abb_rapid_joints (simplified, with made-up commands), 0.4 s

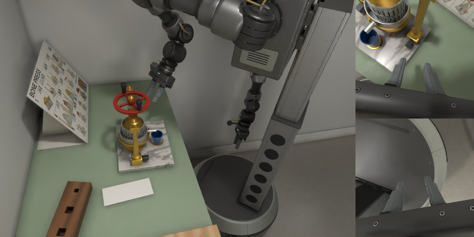R joints 5 8 -116 26 6 -5 -94, 82 -174 397, 3 24 -97, 47 -86 -19, 40. L joints 99 0 -142 124 -73 -16 -83, 413 261 899, 21 49 -85, 92 -40 0, 36. Torso joints 798. Base. Camera -90 1000 1572, 34 -67 -66, -87 -49 6
T_ROB_R: MoveAbsJ [4.9,7.7,-115.8,25.8,6.4,-5.2,-93.6], v10, fine, tool0;
T_ROB_R: g_MoveTo 39.7;
T_ROB_L: MoveAbsJ [99.0,0.4,-142.3,123.6,-72.6,-16.2,-83.1], v10, fine, tool0;
T_ROB_L: g_MoveTo 35.5;
Set_torso [797.8];
Set_base [0.0,0.0,0.0];

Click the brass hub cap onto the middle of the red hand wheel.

T_ROB_R: MoveAbsJ [5.1,8.1,-115.9,26.9,6.5,-5.7,-93.6], v20, fine, tool0;
T_ROB_L: MoveAbsJ [90.5,25.1,-138.2,125.8,-68.7,-40.4,-123.4], v300, fine, tool0;
Set_torso [796.6];
